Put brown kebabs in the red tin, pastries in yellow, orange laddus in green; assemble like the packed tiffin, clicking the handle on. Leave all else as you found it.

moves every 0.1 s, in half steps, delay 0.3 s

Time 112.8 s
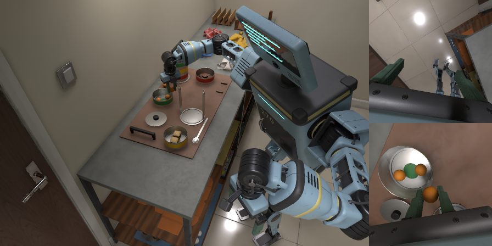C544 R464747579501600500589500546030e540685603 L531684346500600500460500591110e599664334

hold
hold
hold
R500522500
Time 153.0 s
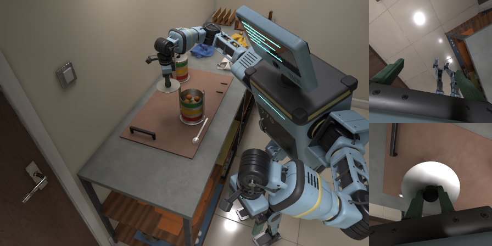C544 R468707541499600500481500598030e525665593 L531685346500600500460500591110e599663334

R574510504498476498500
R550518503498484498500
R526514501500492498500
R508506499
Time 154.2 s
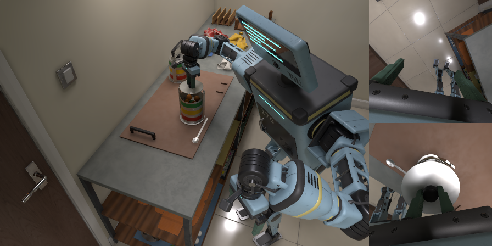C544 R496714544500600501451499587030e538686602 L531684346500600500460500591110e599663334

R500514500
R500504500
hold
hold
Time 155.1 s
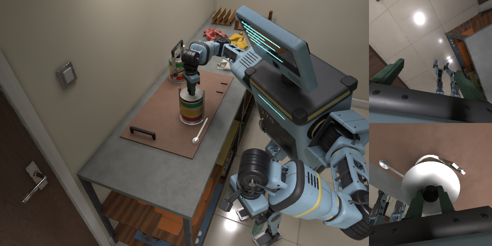C544 R496724544500600501451499587030e541689603 L531684346500600500460500591110e599664334

R500510500
R500504500
R500504500500500500515
hold
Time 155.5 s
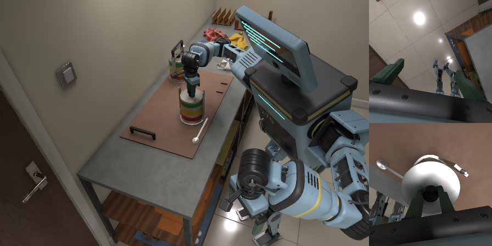C544 R496727544500600501451499587031e541690604 L531684346500600500460500591110e599664334

hold
hold
hold
hold
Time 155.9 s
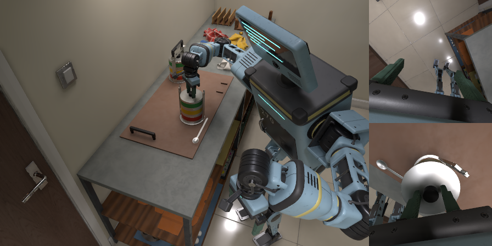C544 R496728544500600501451499587046e541690604 L531685346500600500460500591110e599664334

R500478498
R499458494500498500500
R488466472500490500500
R479486447500482500480
R474502422500478500500
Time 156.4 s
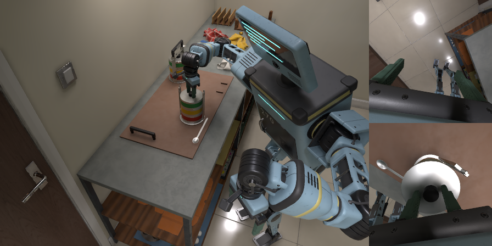C544 R496726544500600501451499587046e541690603 L531684346500600500460500591110e599664334

R476514406500474500500
R495520402500472500500
R519524406498472500500
R537526418498474500500e453458447
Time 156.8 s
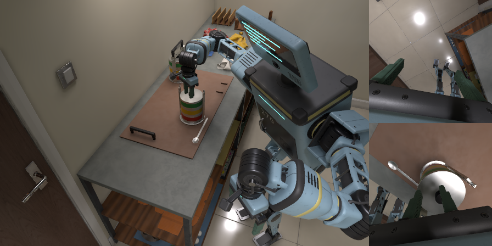C544 R492722533499600502441498581030e531675599 L531684346500600500460500591110e599664334

R545532433498474500500e460478454
R541550449498476500500
R533570462498476500500
R524588475498474500500
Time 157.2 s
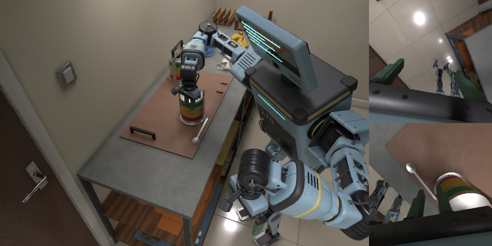C544 R495727513499600502426498567026e517659585 L531684346500600500460500591110e599664334

R514596484496472499500
R507586493498476500500
R502566498498482500500e480530483
R502536498498490500500
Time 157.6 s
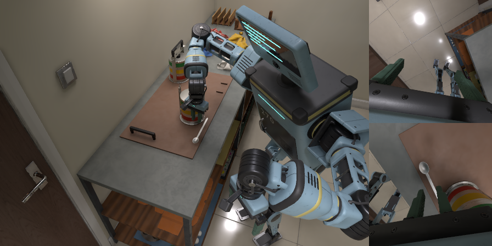C544 R502742504499600501414499552026e509659575 L531685346500600500460500591110e599663334

hold
hold
hold
R498518500
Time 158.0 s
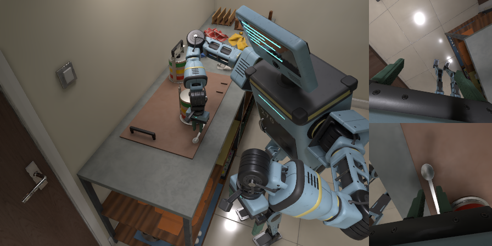C544 R503757503500600500408500539026e504665571 L531684346500600500460500591110e599663334

R498536500
R500542500
R498538500
R500532500
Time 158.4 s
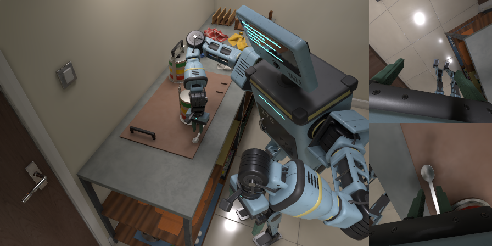C544 R503759503500600500408500539026e504665570 L531684346500600500460500591110e599663334

R500526500
R500518500
R500512500
hold
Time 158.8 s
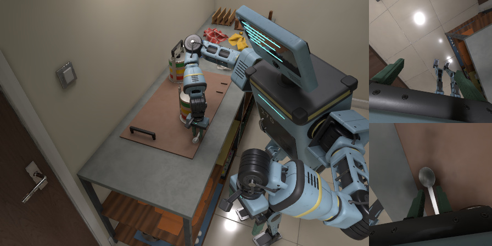C544 R503767502500600500408500539026e502668567 L531684346500600500460500591110e599663334

R500506500500500500474
hold
hold
hold
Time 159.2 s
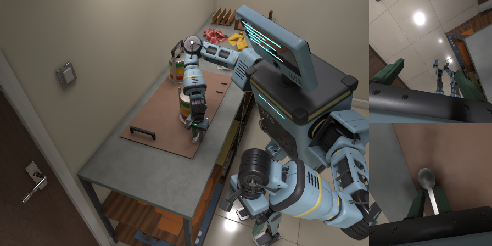C544 R503769502500600500408500539025e501669566 L531684346500600500460500591110e599663334

hold
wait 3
R498480502500504500500
R498454502500512500500
R498432500500522500500
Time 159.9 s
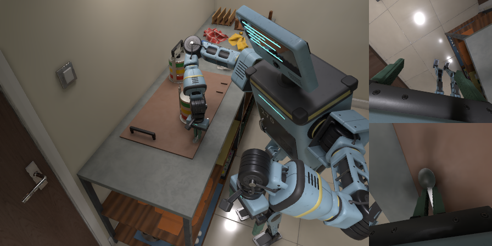C544 R503769502500600500408500539010e501669566 L531685346500600500460500591110e599663334

R496426501500532500500
R492424503500538500500
R487424504500538498500
R481426506500536498500
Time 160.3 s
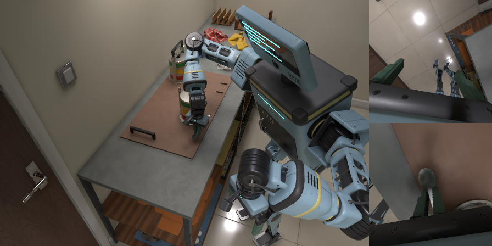C544 R503760503500600500412500548010e503665569 L531684346500600500460500591110e599663334

R475430507500536500500
R468438510502534500500
R464446511502532500500
R456452512500532500500
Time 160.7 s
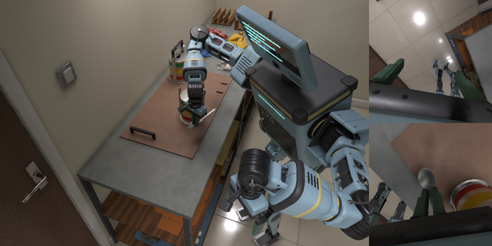C544 R500743504500600499429500570010e509659575 L531684346500600500460500591110e599663334

R450458515500532500500
R445468517500532500500
R441478516500532500500
R437486518500534500500e493502491
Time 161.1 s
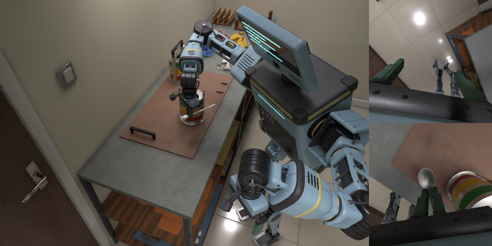C544 R492730506500600500449500586010e513655578 L531684346500600500460500591110e599663334

R433492521502534500500e491504491
R430496525500534500500
R430498529500536500500
R433498535500538500500
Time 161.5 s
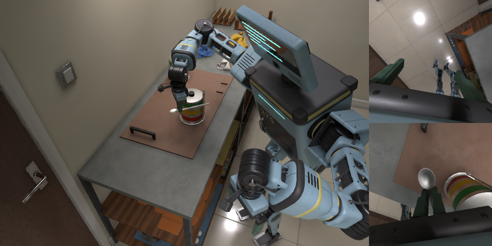C544 R479725509500600500473500596010e513655578 L531684346500600500460500591110e599663334

R434498540502538500500
R438498544502536500500
R443498549500536502500
R448498556500536502500
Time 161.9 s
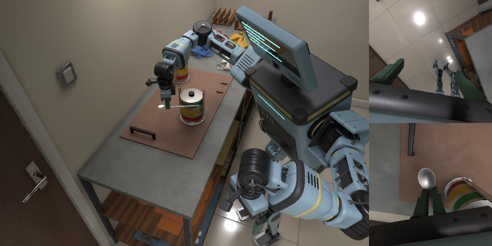C544 R464724516501600499500501600010e511655576 L531684346500600500460500591110e599664334

R451496562500534500500
R452496576500520500500
R454498589502506500500e504516513
R459498597e504522515
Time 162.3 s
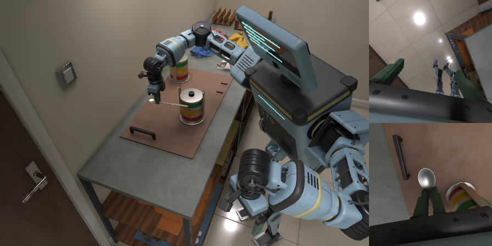C544 R451724526500600500528500596010e510656575 L531684346500600500460500591110e599664334

R465496600
R474498602
R482494592
R502498563
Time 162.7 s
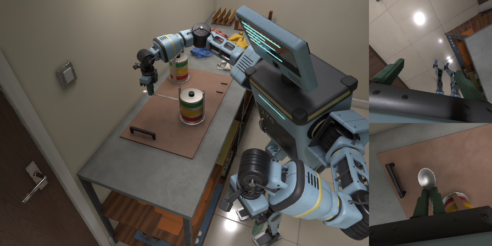C544 R440723545500600500537500593010e511659577 L531684346500600500460500591110e599664334

R518500531
R517500510
R506498501
hold
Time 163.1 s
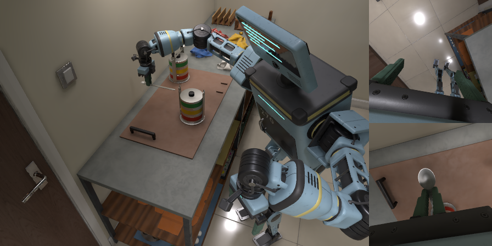C544 R437722564500600500537500593010e513661581 L531684346500600500460500591110e599664334

hold
R500500500
hold
R502500500
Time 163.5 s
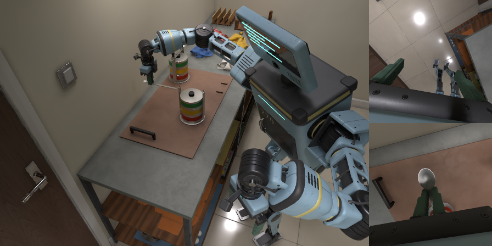C544 R439722566500600500537500593010e514662583 L531684346500600500460500591110e599664334

R502502500500498498500
R504502501
R506500499
R513500496
R517498492
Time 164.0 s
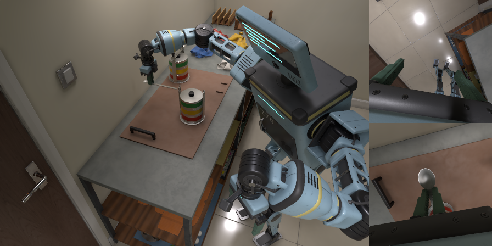C544 R439722566500600500536500593010e514662583 L531684346500600500460500591110e599664334

R519498492
R519500494500500500500
R515502494
hold
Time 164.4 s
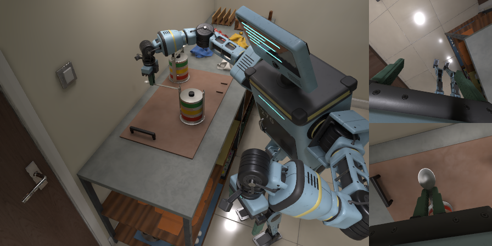C544 R442722565500600500536499593010e516662585 L531684346500600500460500591110e599664334

hold
hold
R494500503
R483498506
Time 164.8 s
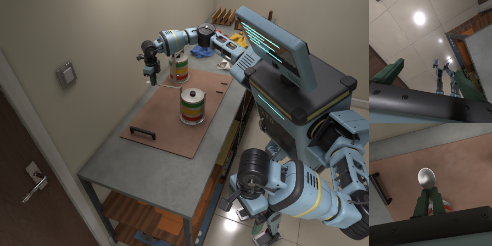C544 R444722564500600501536499593010e518663586 L531684346500600500460500591110e599664334

R481496506498502500500
R481498504
R485500504
hold
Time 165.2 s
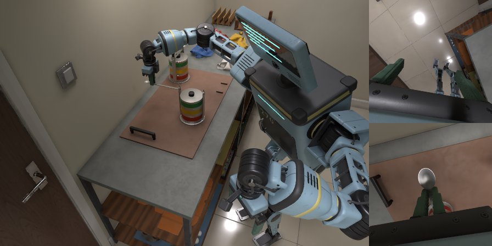C544 R441722565500600500536500593010e517662585 L531684346500600500460500591110e599664334

hold
hold
R504500501502498500500
R508502501504498501500
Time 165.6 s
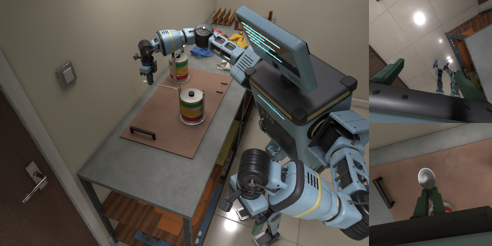C544 R439722565500600500537500593010e514662583 L531684346500600500460500591110e599664334

R510502499504498501500
R508500499
R506498499
hold
